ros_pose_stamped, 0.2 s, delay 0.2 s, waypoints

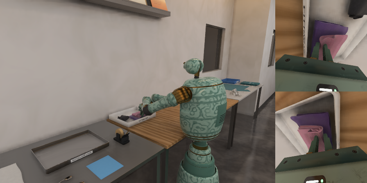R 632 -39 61, 46 12 -88, -88 1 -47, 18. L 630 50 59, 46 -13 -88, 89 -1 46, 13. Base. Camera -560 1312 706, 69 -69 -22, -71 -70 -1
right_pose: {position: {x: 0.6320, y: -0.0393, z: 0.0614}, orientation: {x: -0.692, y: 0.678, z: -0.128, w: 0.211}}
right_gripper: {position: 0.0182}
left_pose: {position: {x: 0.6304, y: 0.0504, z: 0.0591}, orientation: {x: 0.700, y: 0.670, z: 0.123, w: 0.212}}
left_gripper: {position: 0.0133}
base: {forward: 0.0000, left: 0.0000, turn_left: 0.000}

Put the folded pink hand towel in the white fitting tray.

right_pose: {position: {x: 0.6282, y: -0.0397, z: 0.0615}, orientation: {x: -0.696, y: 0.676, z: -0.125, w: 0.207}}
right_gripper: {position: 0.0310}
left_pose: {position: {x: 0.6271, y: 0.0500, z: 0.0594}, orientation: {x: 0.699, y: 0.675, z: 0.120, w: 0.206}}
left_gripper: {position: 0.0263}
base: {forward: 0.0005, left: 0.0006, turn_left: 0.000}
